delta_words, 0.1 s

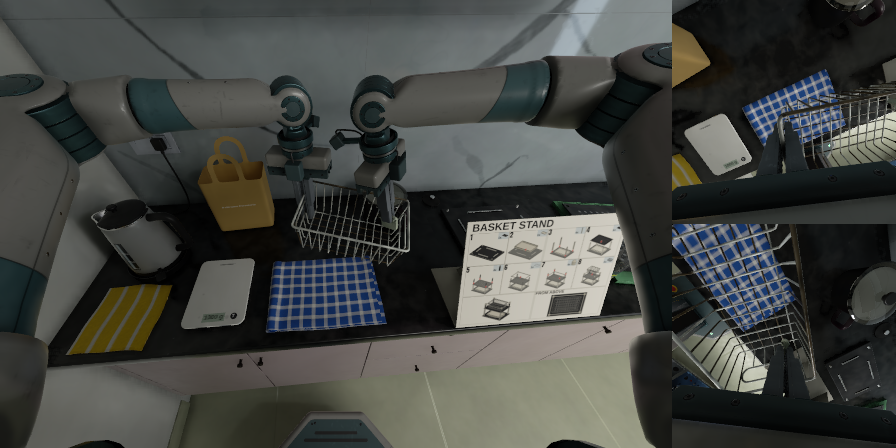R 123 401 413, 24 97 0, 54 -14 83, 3. L -71 417 442, 4 100 -3, 98 -5 -19, 5. Base. Head 0 46. Camera 1530, 0 72 69, 100 0 0

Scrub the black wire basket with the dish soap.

R left 5 up 16 near 1 tipaway 3 cw 11 tipleft 2 close 3 L left 1 down 4 tipright 2 close 5 B500500500 E499500
